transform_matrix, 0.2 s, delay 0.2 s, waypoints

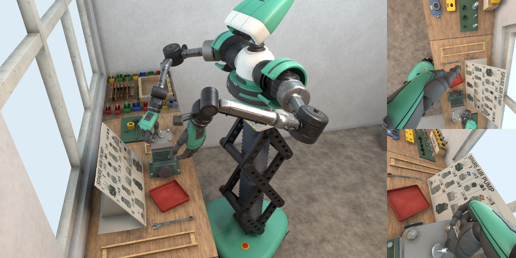R 490 -65 193, 0 1 -100, 83 55 0, 2, tips 16 34 106, 19 57 108, 7 45 63, -10 42 56, -22 42 51. L 501 301 450, 32 -85 -42, 8 -41 91, 10, tips 69 -88 87, 29 -109 120, 5 -116 127, -18 -110 121, -41 -93 104. Base. Camera 768 1110 1057, -32 -77 -56, -91 40 -4
right matrix: -0.554 0.832 -0.003 0.490 0.832 0.554 0.011 -0.065 0.011 0.004 -1.000 0.193; gripper: 0.002; thumb: 0.016 0.034 0.106; index: 0.019 0.057 0.108; middle: 0.007 0.045 0.063; ring: -0.010 0.042 0.056; little: -0.022 0.042 0.051
left matrix: 0.943 0.080 0.323 0.501 0.327 -0.413 -0.850 0.301 0.065 0.907 -0.415 0.450; gripper: 0.010; thumb: 0.069 -0.088 0.087; index: 0.029 -0.109 0.120; middle: 0.005 -0.116 0.127; ring: -0.018 -0.110 0.121; little: -0.041 -0.093 0.104
base: 0.000 0.000 0.000

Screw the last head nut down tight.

right matrix: -0.932 0.362 -0.002 0.489 0.362 0.932 0.005 -0.062 0.004 0.004 -1.000 0.193; gripper: 0.011; thumb: 0.016 0.027 0.108; index: 0.017 0.064 0.108; middle: 0.007 0.045 0.064; ring: -0.011 0.042 0.057; little: -0.021 0.041 0.052
left matrix: 0.941 0.083 0.327 0.501 0.332 -0.405 -0.852 0.302 0.061 0.911 -0.409 0.450; thumb: 0.068 -0.087 0.087; index: 0.029 -0.110 0.120; middle: 0.005 -0.117 0.127; little: -0.041 -0.093 0.105
